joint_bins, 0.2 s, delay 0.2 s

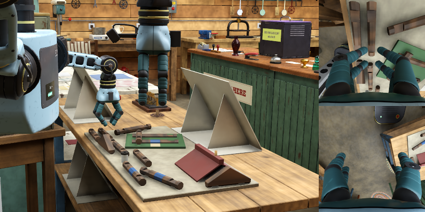R joints -8 132 30 115 -45 86 128, 376 -257 349, 0 0 -100, 0 100 0, 112, tips 19 -66 131, 19 66 131, -19 66 131, -19 -66 131. L joints 95 127 -105 106 -96 80 1, 199 601 83, 0 0 -100, 93 37 0, 20, tips 19 19 130, 19 -17 130, -19 -17 129, -19 16 129. Torso joints 671. Base. Camera 384 -1210 516, 1 98 -20, 100 0 1

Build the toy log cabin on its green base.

128 128 128 128 128 128 128 255 128 128 128 128 128 128 128 128 128 128 128 128 131 125 115 123 125 117 128 66 128 128 128 128 128 128 128 128 128 128 128 128 128 128 128 128
